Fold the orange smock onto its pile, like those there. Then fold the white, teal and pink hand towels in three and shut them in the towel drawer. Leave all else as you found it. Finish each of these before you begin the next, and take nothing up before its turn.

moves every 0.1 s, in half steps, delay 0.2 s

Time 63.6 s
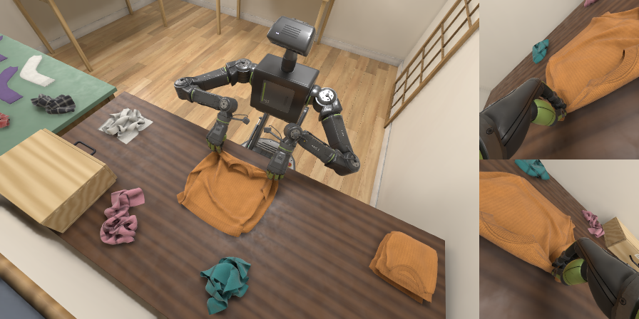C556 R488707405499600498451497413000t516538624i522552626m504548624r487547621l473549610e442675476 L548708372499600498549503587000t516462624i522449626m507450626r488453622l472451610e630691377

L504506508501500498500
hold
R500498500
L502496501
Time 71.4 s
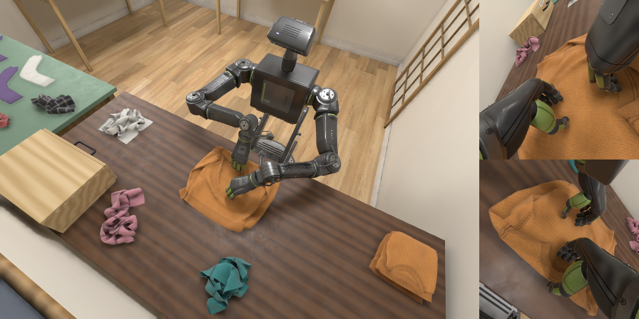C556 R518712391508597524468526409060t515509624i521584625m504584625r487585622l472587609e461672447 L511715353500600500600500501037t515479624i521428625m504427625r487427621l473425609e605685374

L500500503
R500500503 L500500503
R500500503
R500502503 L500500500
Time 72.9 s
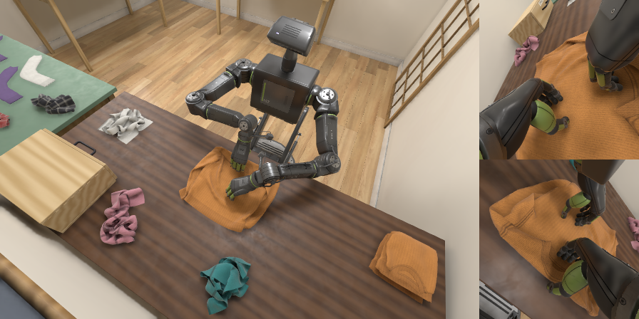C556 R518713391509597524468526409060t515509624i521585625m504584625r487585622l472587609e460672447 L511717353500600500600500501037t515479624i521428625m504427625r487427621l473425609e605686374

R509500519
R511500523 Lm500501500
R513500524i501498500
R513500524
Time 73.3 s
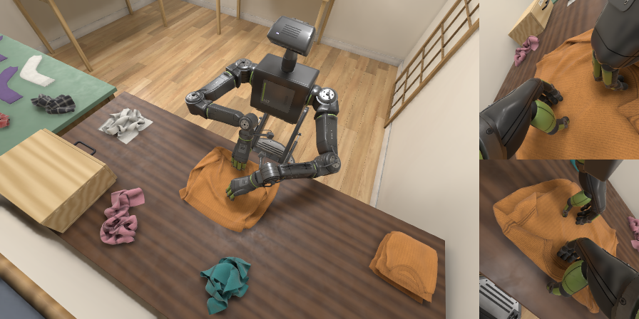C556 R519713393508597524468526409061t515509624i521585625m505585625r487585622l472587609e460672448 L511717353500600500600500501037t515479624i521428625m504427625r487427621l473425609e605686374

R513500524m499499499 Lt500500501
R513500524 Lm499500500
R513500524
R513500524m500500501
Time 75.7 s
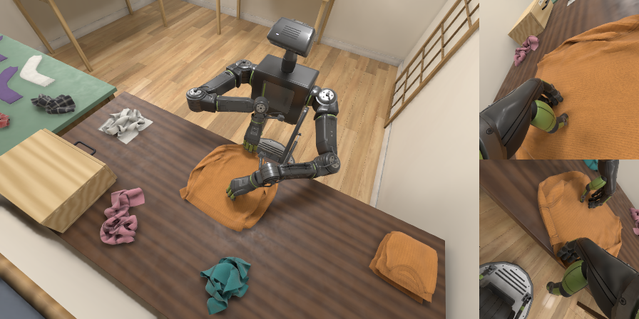C556 R533713419508597524468526409060t515509624i521584626m504585626r487585622l472587609e462665445 L511717353500600500600500501026t516472623i521431625m504431624r487433621l472431609e605686374

R500498500 Lm500501501
R501488498m501499500
R502476497 Lt499501500r500501500l500501500
R503472492i499500500e504468498 Lr500501500l500501500
R506474485m499501500e501458498
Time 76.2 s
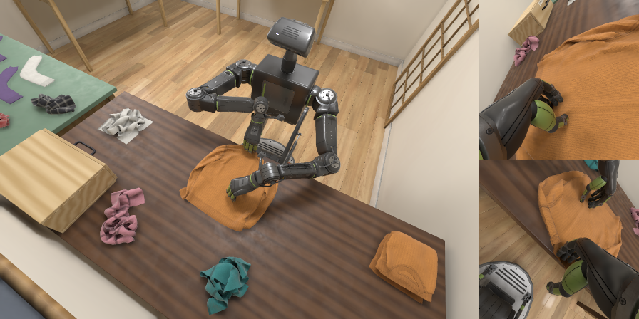C556 R533712419509596525469526409060t515509624i522584625m504584626r487585622l472587609e462664445 L511717353500600500600500501027t515474624i521431625m504432625r487436621l472434609e604686374

R508482469500506500500e515472489
R512488452500512500500i500501500e524488480
R513492440500516500500 Lt500501500
R514496436500516500500
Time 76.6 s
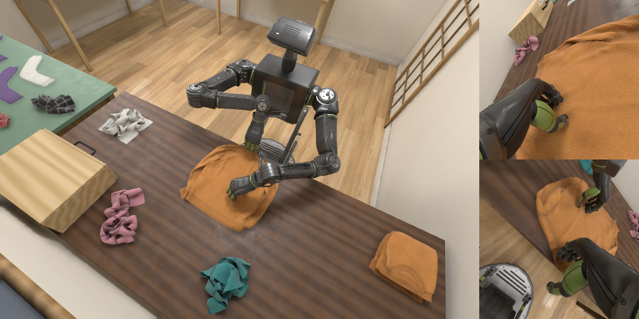C556 R534708415509596525467526409060t515509624i521584625m504584626r487585622l472587609e464658444 L511717353500600500600500501028t515474624i521431625m505432625r487436621l472434609e605686374

R514500439497516500500
R513504448497514500500
R510510463
R505518479
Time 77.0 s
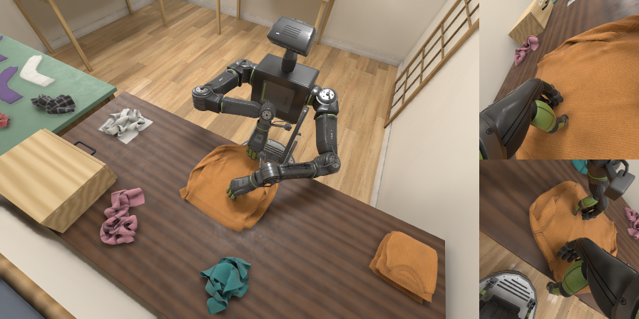C556 R538707401512596524457527414060t515509624i521584625m504585626r487585622l472587609e471658438 L511717353500600500600500501028t515475624i521431625m505432625r487436621l472434609e605686374

R503522492
R506520502
R512514511
R517506517500502500500
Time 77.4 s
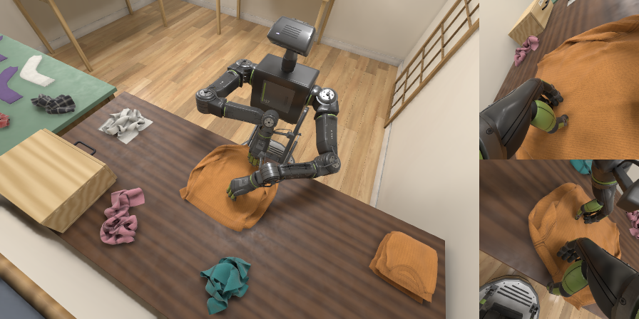C556 R539711395512596523454526415060t515509624i521584625m504585626r487585622l472587609e474659436 L511717353500600500600500501028t515475624i521431625m505432625r487436621l472434609e605686374

R520502520
R522500521
R524500522i500499500
R524500525m501499500
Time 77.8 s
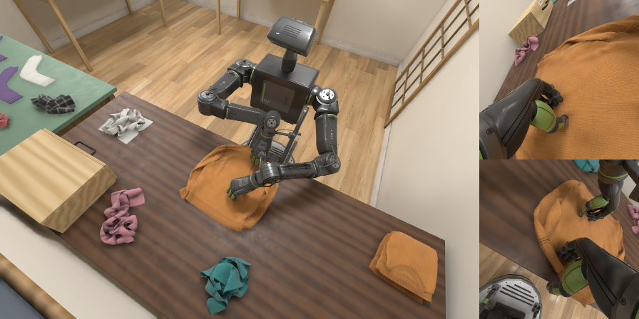C556 R543713398513597523453526416061t515509624i521585625m504585626r487585622l472587609e476660434 L511717353500600500600500501029t515475624i521431625m505432625r487436621l472434609e605686374

R524500525
R525500523
R525500523i501497500m500499499
R525500523i501495500m500499499
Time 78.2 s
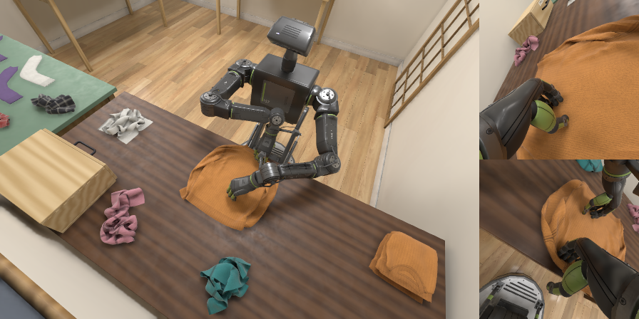C556 R547713402512597522453526416062t515509624i521586625m504585626r487585622l472587609e479660433 L511717353500600500600500501029t516476624i521431625m505433625r487436621l472434609e605686374

R524500525i501493500e517486493
R524500525i501491500e516472494
R517500517i500490500e512480497
Ri500489500
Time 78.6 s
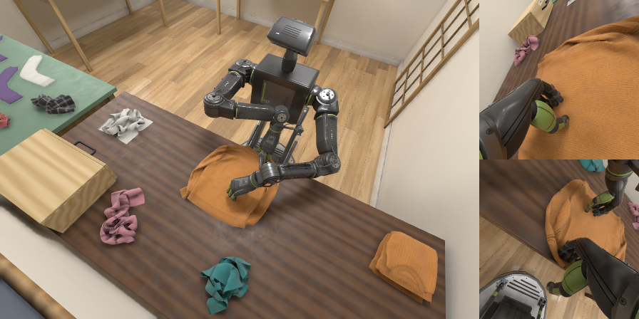C556 R553713407512597522453525416063t515509624i521590625m504584625r487585622l472587609e484657431 L511717353500600500600500501029t516476624i521431625m505434625r487436621l472434609e605686374

R500500503i500491500m500501501
Ri500491500
Ri500491500
hold
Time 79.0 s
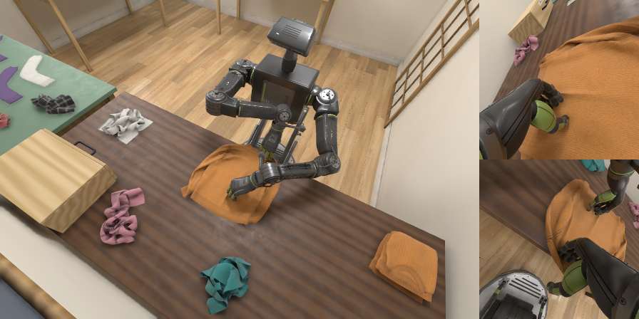C556 R554713408512597522453526416061t515509624i521586625m504584625r487585622l472587609e485656431 L512717353500600500600500501029t516476624i521431625m505434625r487436621l472434609e605686374

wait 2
Rm499500500
hold
R500494503t500512500i500498500m500488500r500488500l501488500 L499494502
R497486500t501511500i500494500m500497500r500494500l501494500 L499482502
R494478498t500504500i500496500m500496500r500497500 L498472503
R491474496t500503500i500495500m500495500r500496500l500496500 L498470503t500503501i500497501m499495500r500491500l500491500
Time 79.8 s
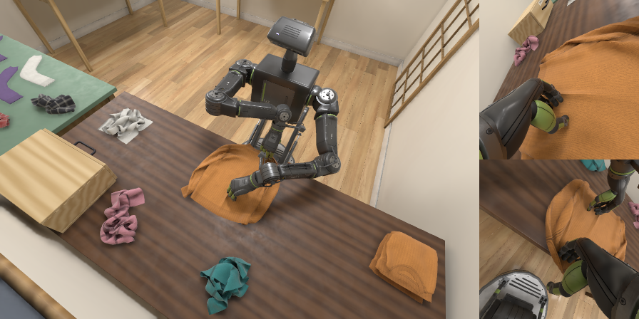C556 R554713408513597523453526416051t515514624i521582625m504579626r487579622l472581609e484656431 L512716353500600500600500501029t515476624i521431625m505433625r487436621l472434609e605685374

R488474496t500502500i500495500m500495500 L500472503
R483474496t500503500i500495500m500495500 L503472500t500503500
R470474491t500503500i500495500 L506472495500494500500i500499500
R450474487496500502500t501512498i500494499m500495499r500495500l500496500 L512474487500486500500
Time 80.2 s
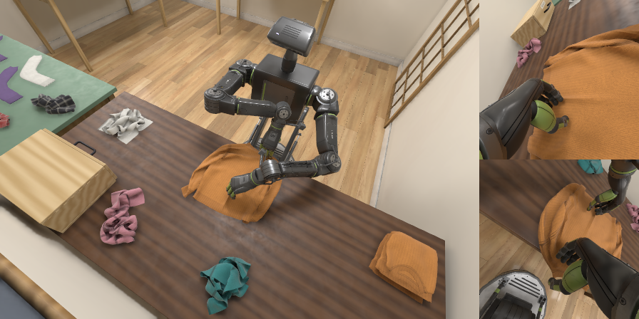C556 R553708407513596523453526416042t515519624i521577625m504574626r487575622l473576609e483654432 L511711353500600500600500501034t515478625i521429626m504429625r487430621l472428609e604683373

R433474484493500503500t500501500i500498500m500499500r500499500l500500499 L517476483498480499500
R424474482492500504500t500509498i500495499m500496499r500494500l500495500 L520476480498478499500
R421474480492500504500t499495501i500501500m500502500r500502500l500502500 L521476478499476502500
R421472480492500504500i500501500 L523476475499476502500
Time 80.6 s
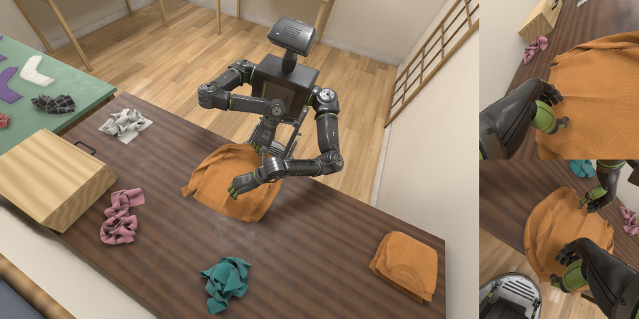C556 R541702403512597520453523415031t516525624i521571625m504571625r487571622l473573609e472650439 L515705350500600500599500513036t515479624i521428626m504428625r487428621l472426609e607680372

R421474480495500504500 L523476475500478500500
R421474480495500504500 L524476477501478498500
R419474479492500504500 L524478477500476500500
R419472479492500504500 L522476476500476500500
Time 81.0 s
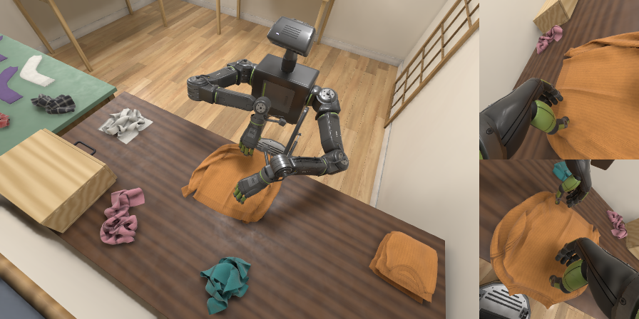C556 R523697398509598515452518414035t515522624i521572625m504572625r487572622l473574609e461649448 L519701344500600500596500530036t515479624i521428626m504428625r487428621l472426609e610678372

R421474480492500504500 L522476476500478500500
R422478479492500504500 L522480476500478500500
R419484476495498504500 L524484477498476499500
R417490472495498504500 L522486479498476499500
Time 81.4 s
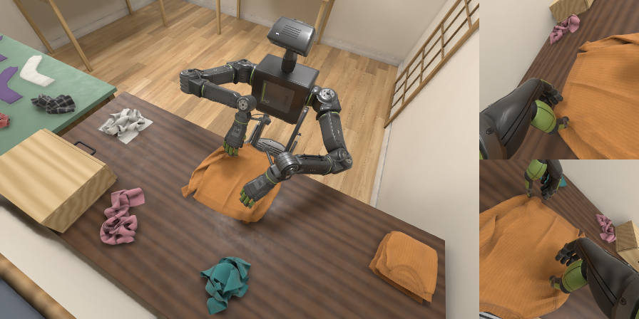C556 R506692393506599510452511413035t515522624i521572625m504572625r487573622l473574609e453648458 L524696338500600500589500546036t515479624i521428626m504428625r487428621l472426609e613675371

R414498468495496504500 L522490479500478500500e511484498
R416502467496496502500 L522492479500478500500e513488499
R416502467494496501500 L522492479500476500500
R416504467493496503500 L521494481500476500500
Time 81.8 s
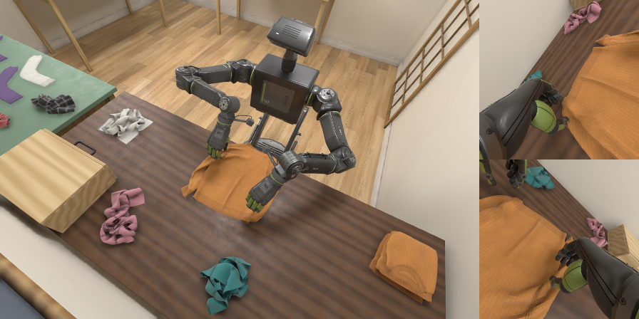C556 R490690387503600507454508412035t515522624i521572625m504572625r487573622l473574609e449650464 L529694334500600500581500559036t515479624i521428626m504428625r487428621l472426609e615674371

R416502467495496504500 L522492479500478500500
R416502467496496502500 L522494479500478500500
R416502467494494501500 L522494479500476500500
R416504467493494503500 L521494481498478499500
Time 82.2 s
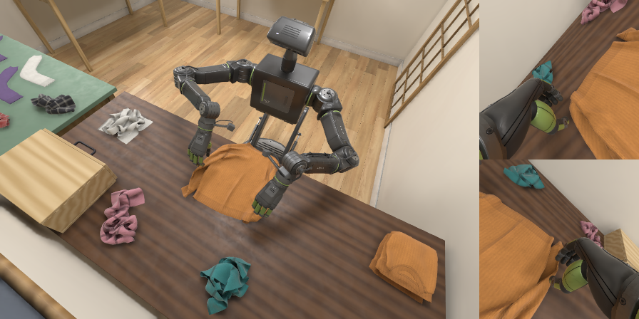C556 R468691379502600504457504410035t515522624i521572625m504572625r487573622l473574609e446654468 L534693328500600500568500574036t515479624i521428626m504428625r487428621l472426609e617672371

R434502475 L516494484498484499500
R471500489 L507496493500492500500
L503496500
R503496502
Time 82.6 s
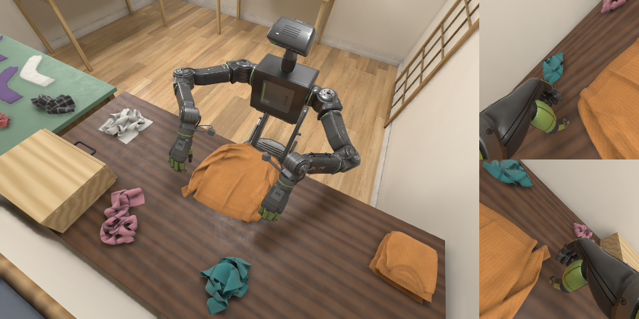C556 R453692372501600501460501409035t515522624i521572625m504572625r487573622l473574609e445656469 L537692324500600499557500582036t515479624i521428626m504428625r487428621l472426609e618672371

hold
hold
R508516486500504500500 L497518510500496500500
R517532470499506502500 L496538519500494500500
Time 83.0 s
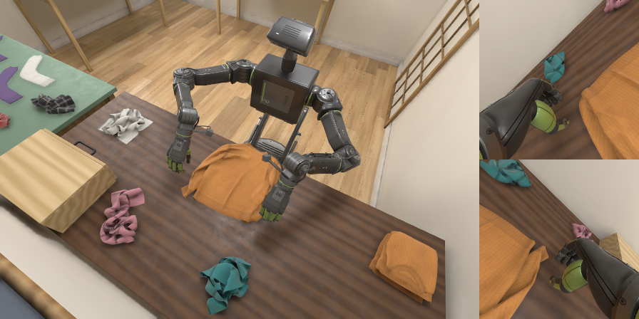C556 R453692372501600501459501409035t515522624i521572625m504572625r487573622l473574609e445656468 L538692324500600500556500583036t515479624i521428626m504428625r487428621l472426609e618671371

R521540461499508502500 L495546521500492500500
R520538462499508502500 L495542521500492500500
R518540468500508500500 L495542521500492500500
R515538472499508502500 L494542518500492500500
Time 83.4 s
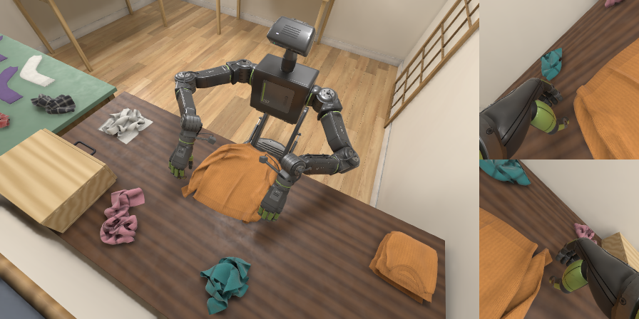C556 R455698366500600500456500410035t515522624i521572625m504572625r487573622l473574609e448658463 L537699327500600500553500585036t515479624i521428626m504428625r487428621l472426609e619675372

R511536481 L496538512
R507534490 L499536509
R504534498498500499500 L498534506
R503532500 L498532503
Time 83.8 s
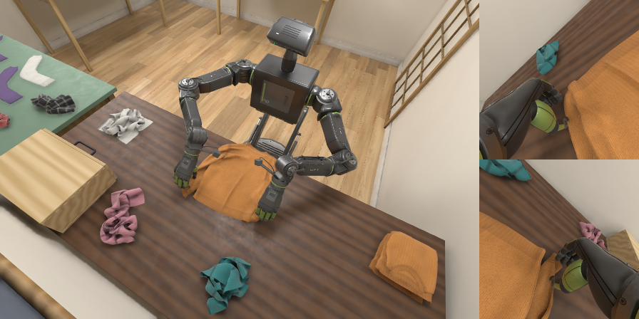C556 R458707360499600500451500413035t515522624i521572625m504572625r487573622l473574609e452662457 L536708330500600500549500587036t515479624i521428626m504428625r487428621l472426609e619680372

R502518501 L498518503e502504501
L500506503
hold
hold
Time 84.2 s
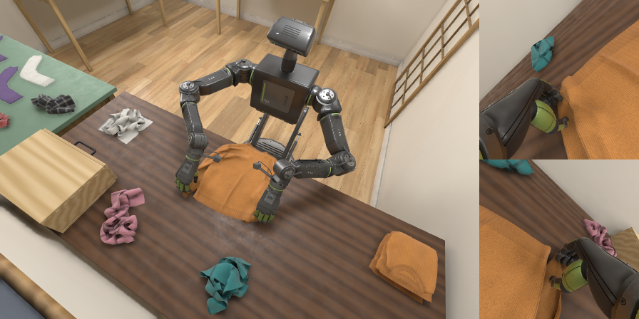C556 R459714359500600500451500413035t515522624i521572625m504572625r487573622l473574609e452665456 L535715331501600500549500587036t515479624i521428626m504428625r487428621l472426609e620683373

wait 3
R500500503 L502500501
R500502503 L502502501
R502504501 L500502503
R500504500 L500502503
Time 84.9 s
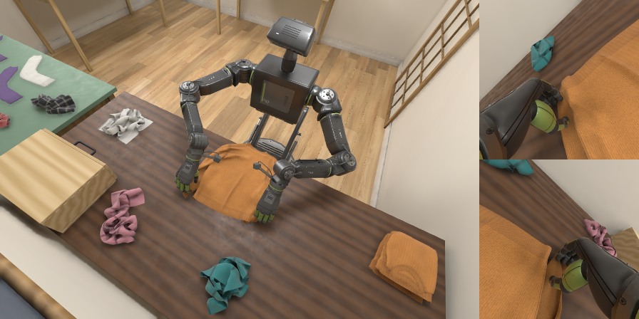C556 R459714359500600500451500413035t515522624i521572625m504572625r487573622l473574609e452665456 L535715331500600500549500587036t515479624i521428626m504428625r487428621l472426609e620683373

R499504502 L499504502
R500504503 L500504500
R500504503 L502504501
R500504503 L502504501
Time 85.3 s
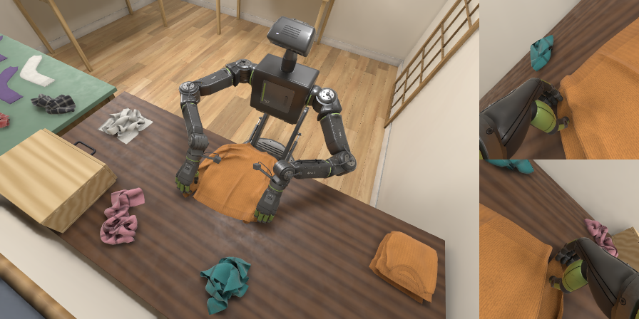C556 R459715359500600500451500413035t515522624i521572625m504572625r487573622l473574609e452666456 L535716331500600500549500587036t515479624i521428626m504428625r487428621l472426609e620683373

L502504501
R502506501t500499500 L502506501
Lm501500500
hold
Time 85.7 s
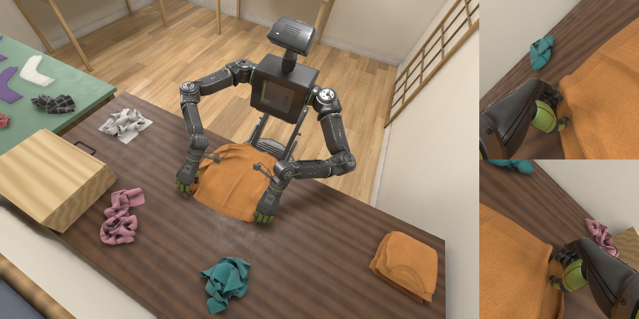C556 R459715359500600499451499413035t515522624i521572625m504572625r487573622l473574609e452666456 L535717331500600499549501587036t515479624i521428625m504428625r487428621l472426609e620684373

Lt500499501m501499500
hold
Rt500504500i500496500m500495500r500495500l500495500 Lt500495500i500505500m500504500r500505500l500505500
Lt500494500
Rr500495500l500495500 Li500506500m499505500r500505500l500505500
Rt501504500i500496500m500495500r500494500l500495500 L500504500t500494500i500506500m499505500r500505500l500505500
Rt501504500r500495500l500495500 Lt500494500i500506500m500505500r500505500l500505500
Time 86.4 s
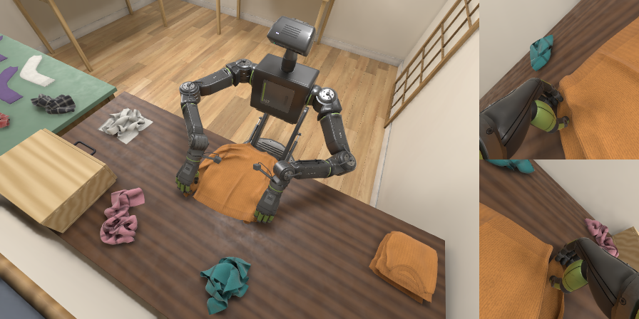C556 R459715359500600500451500413031t514523624i521569625m504569625r487569622l472571609e452666456 L535717331500600500549500587032t515477625i521431626m505430625r487431621l472429609e620683373

Rt501504500i500496500m500495500r500494500l500495500 Lt500494500i500506500m500505500r500505500l500505500
Rt501505500i500496500m500495500r500494500l500495500 Lt500494500i500506500m500505500r500505500l501505500
Rt501505500i500496500m500495500r500494500l500495500 Lt500493499i500506499m500505500r500505500l501505500
R499504502t500506500i500496500m500495500r500494500l500495500 Lt500493499i500506499m500505500r500505500l500505500
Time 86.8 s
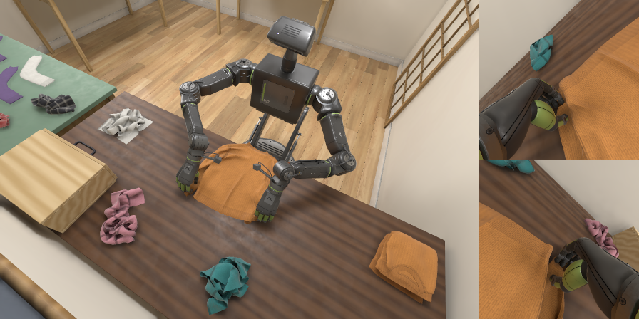C556 R459715359500600500451500413024t514525624i521565625m504563625r487562622l472565609e452666456 L535717331500600500549500587020t515472625i521438626m504437625r487437621l472435609e620683373

Rt500506500i500496500m500495500r500494500l500495500 Lt500493499i500506500m500505500r500505500l500505500
Rt500506500i500496500m500495500r500494500l500495500 L500504503m500505500r500505500l500505500
Rt500507500i500496500m500495500r500494500l500495500 Lt501495500i500505500m500505500r500505500l500505500
Rt501507499i500496500m500495500r500494500l500495500 Lt501495500i500507499m500505500r500505500l500505500
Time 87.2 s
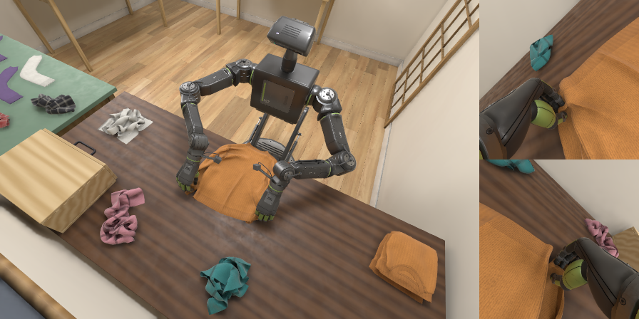C556 R459715359500600500452500413016t515528625i521561625m504558625r487556622l472559609e452666456 L535717331500600500549500587009t514467625i521444625m504442625r487443622l472441609e620683373

Rt501508499i500496500m500495500r500495500l500494500 Lt501494500i500507499m500505500r500505500l500505500
Rt501508499i500495500m500494500l501494500 L502506501t501492499i500507498m500506499r500505500l500505500
Ri500495500m500494500 Lt501497499m500506499r500504500l500504500
Rt500501500i500495500 L502506501t502487496i499507497m500503498
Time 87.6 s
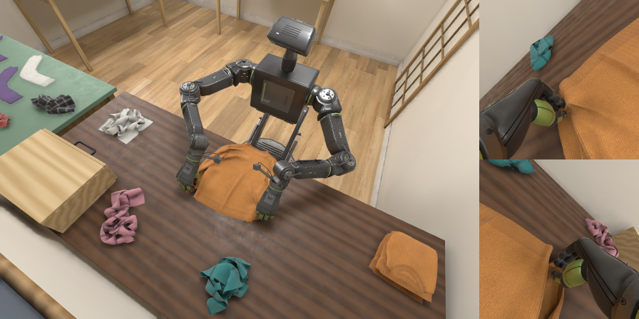C556 R459715359500600500451500413005t515534625i521556625m504552626r487548622l472552609e452666456 L535716331500600500549500587002t514464625i521448626m504448626r487449622l472448609e620683373

R499506502t500501499i500494499 Lt504471488i498515494m501507496
Ri500493498 Lt506458478i497522490m501510494
Rt502520493i499491496m501493496 L502504501t507455474i497525487m501512493
Rt504536485i498484492m501489494
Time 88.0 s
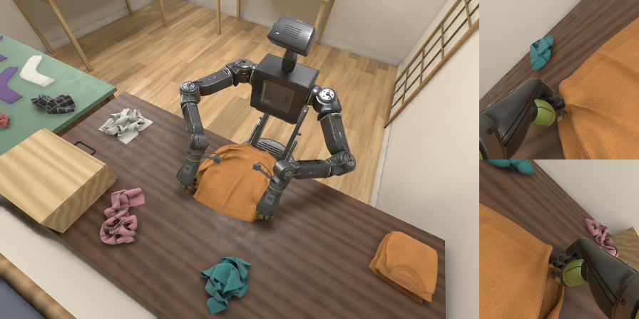C556 R459715359500600499451499413003t515532625i521552626m503549627r487547622l473549609e452666456 L535717331500600500549500587000t514463625i522450626m504449625r487453622l472451609e620683373

Rt506547475i498478488m502486492
hold
hold
hold
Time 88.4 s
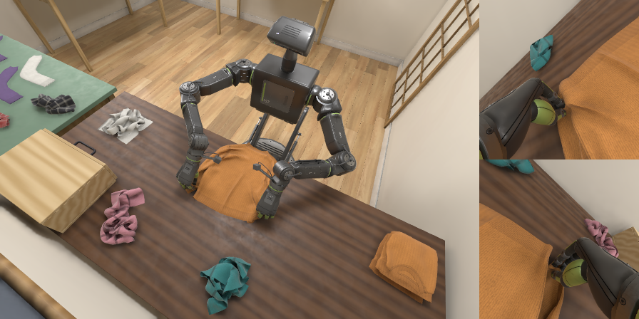C556 R459715359500600499451499413000t515534625i523551625m502549626r487547622l473549609e452666456 L535717331500600500549500587000t514461625i522449626m508449625r487453622l472451609e620683373

Rt507545475i498476488
L502506501
hold
hold
hold
hold
L502504501
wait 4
L502506501
hold
hold
R488500506502504501500 L509500494500496500500
R479496509502506501500 L517496487500494500500
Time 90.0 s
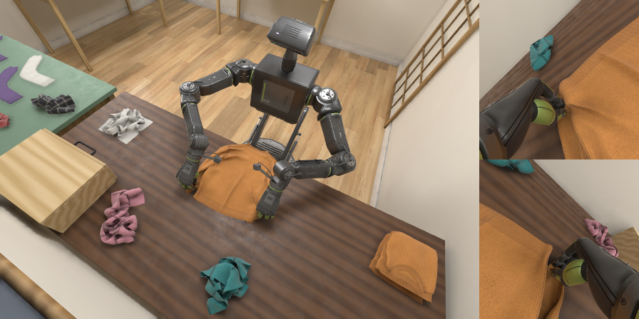C556 R459715359500600499451499413000t515535625i521552626m503549627r487547622l473549609e452666456 L535717331500600500549500587000t515461625i522449626m508449625r487453622l472451609e620684373

R472492512500508500500 L522492484500492500500
R472488512500508500500 L523488485500492500500
R473484513500508500500 L523484485500492500500
R472484515500510500500 L522484484500492500500
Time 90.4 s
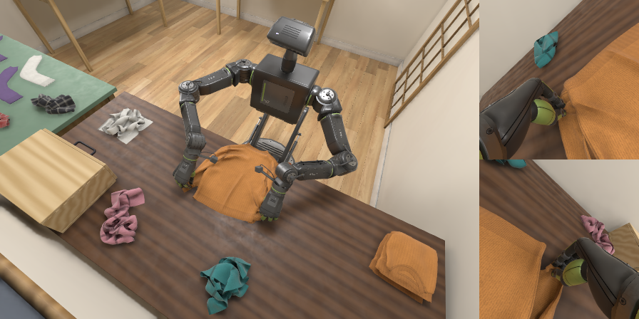C556 R454714361500600500447500415000t515536625i521552626m503550627r487547622l473549609e451665458 L539716328500600500544500590000t515461625i522449626m508449625r487453622l472451609e622683373

R471484516500514500500 L526484481500488500500
R470484518500516500500 L528484481500484500500
R469484519500518500500i497475487 L530484479500480500500
R466484523500518500500 L531486478500480500500
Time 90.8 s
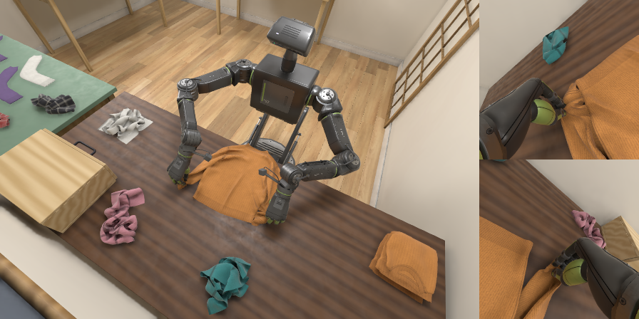C556 R447711364500600500439500421000t515537625i521553626m503550627r487547622l473549609e449663460 L545713323500600500536500593000t515461625i522449626m508449625r487453622l472451609e624681373

R466484523500518500500 L532484476500482500500
R466486523502518501500 L532484476500482500500
R468486521502518501500m503485491 L532484479500482500500
R468486521500518500500 L532484479500482500500
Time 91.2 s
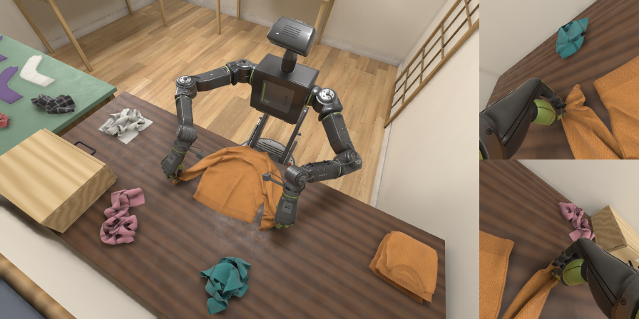C556 R440708369500600501429500430000t515538624i522553626m503550627r487547622l473549609e448662463 L551710318500600500522500597000t514461625i522449626m508449625r487453622l472451609e625680373

R468486524500520500500 L532486479498482499500
R469486527500520500500 L533488482498482499500e506488499
R472492529500516500500 L533492484500484500500
R474496533500514500500 L535496488500484500500
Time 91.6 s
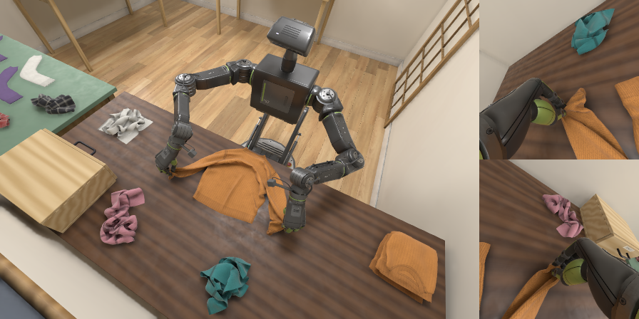C556 R434706373500600501420501439000t516538624i522553626m502550627r487547622l473549609e447661464 L557708314500600500511500599000t514461625i522449626m508449625r487453622l472451609e626679373

R474500536500512500500 L537500492500486500500
R476500537500512500500 L537502492500488500500
R476502537500514500500 L537502492500488500500
R476502537500514500500 L537502492500486500500
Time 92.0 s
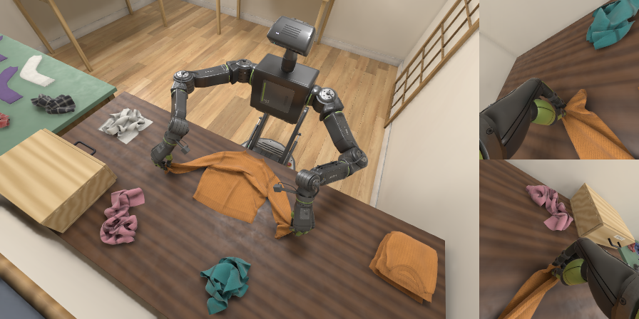C556 R427706381500600501414501449000t516538624i522553626m502550627r487547622l473549609e444660471 L566707311500600500499500600000t514461625i522449626m508449625r487453622l472451609e630678374

R476504537500512500500 L536502494500486500500
R476502537500512500500 L539502494500486500500
R476502537502512501500 L539502494500488500500
R475500539502514501500 L537502492498488499500
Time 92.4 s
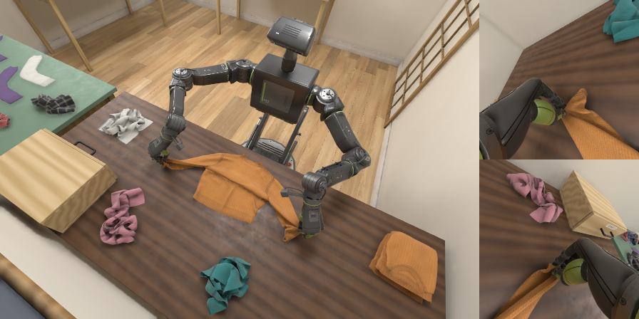C556 R422707387500600500410500457000t515539624i522553626m502550627r487547622l473549609e442661475 L573708309500600500489499599000t514461625i522449626m508449625r487453622l472451609e633678375

R475502539500514500500 L537502492498486499500
R477502535500512500500 L535500493500488500500
R486500522500508500500 L524500497500492500500
R496498509
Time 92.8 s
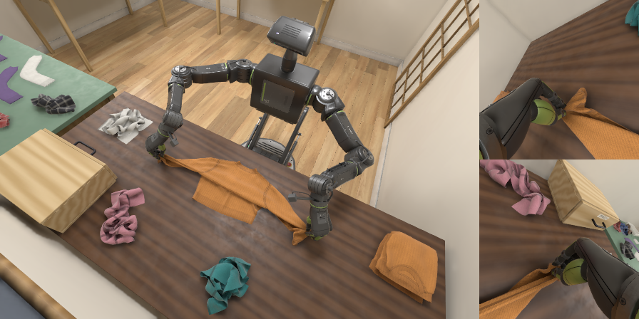C556 R417707395500600501406500466000t515539624i522553626m502550627r487547622l473549609e440661480 L581709307500600500480500598000t515461625i522449626m508449625r487453622l472451609e637678376

L502498501
hold
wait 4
R506474512 L506474512
R514452522 L512452521e514474500
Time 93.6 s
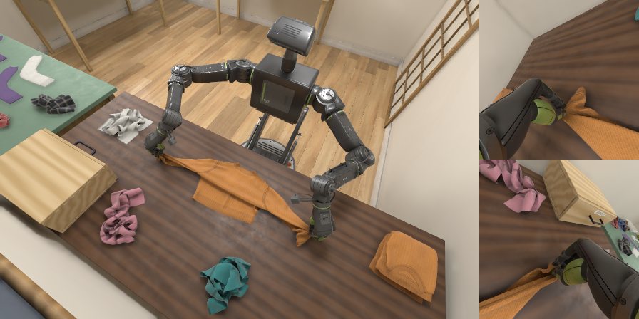C556 R416708397500600501405500468000t516539624i522553626m502550627r487547622l473549609e440661482 L583709307500600500478500598000t515461625i522449626m508449625r487453622l472451609e638678376

R516442529 L516440526e516474502
R518442530 L516442526e513478502
R517442527 L514442525
R516444526 L514442525
